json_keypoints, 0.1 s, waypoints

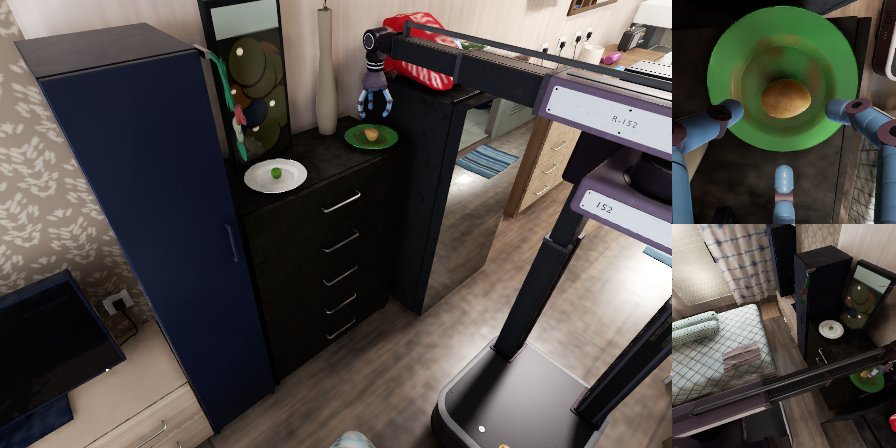R 21 -893 1151, 0 0 -100, 56 83 0, 76, tips 0 -46 147, 40 23 147, -39 23 146. Camera 980 62 1719, -49 -60 -64, -77 63 -1
{"arm": {"points": [21.5, -893.4, 1271.4, -5.6, -932.8, 1151.4, 47.8, -853.2, 1151.5], "thumb": [0.0, -46.0, 146.5], "index": [40.1, 23.2, 146.6], "middle": [-39.4, 22.8, 146.3]}}

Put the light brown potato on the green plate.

{"arm": {"points": [21.4, -893.4, 1286.2, -5.9, -933.1, 1166.2, 47.8, -853.1, 1166.2], "thumb": [0.0, -46.2, 146.5], "index": [39.8, 23.1, 146.6], "middle": [-39.1, 22.6, 146.3]}}
